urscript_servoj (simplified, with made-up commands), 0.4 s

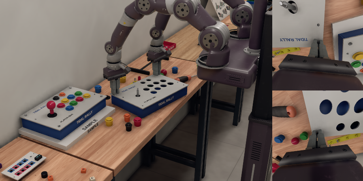R joints -19 41 32 86 0 22 30, 435 -62 72, -1 0 -100, 21 98 -1, 8. L joints 4 48 29 72 0 31 -30, 510 223 72, -1 0 -100, 44 90 0, 8. Torso joints 838. Base. Camera -394 1608 893, 44 -78 -44, -87 -49 -1
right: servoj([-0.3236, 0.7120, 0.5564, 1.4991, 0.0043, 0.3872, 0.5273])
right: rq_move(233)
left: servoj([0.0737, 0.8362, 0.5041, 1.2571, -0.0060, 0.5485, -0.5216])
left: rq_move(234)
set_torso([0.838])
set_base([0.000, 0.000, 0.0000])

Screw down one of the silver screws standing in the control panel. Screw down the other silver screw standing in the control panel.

right: servoj([-0.3208, 0.7145, 0.5558, 1.4990, 0.0153, 0.3857, 1.4044])
right: rq_move(254)
left: servoj([0.0743, 0.8313, 0.5086, 1.2615, -0.0024, 0.5387, -1.4193])
left: rq_move(255)
set_base([0.000, 0.000, -0.0002])
